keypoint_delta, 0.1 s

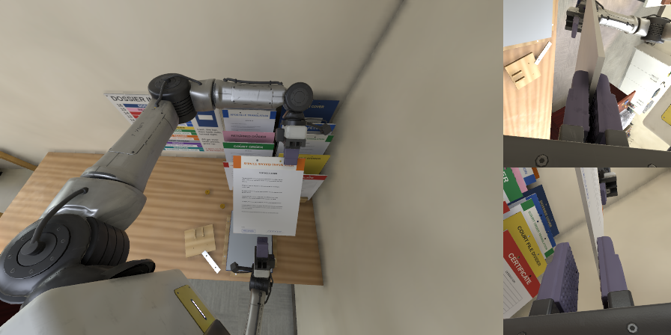R 39 660 43, 4 -67 74, -3 -74 -67, 20. L 116 436 257, -3 71 -70, -3 -70 -71, 4. Base. Head 42 62. Camera 950, 0 88 47, 100 0 0

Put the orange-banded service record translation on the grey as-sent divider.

R503492510499489493498492491 L500500500500502503499496497 B500500500
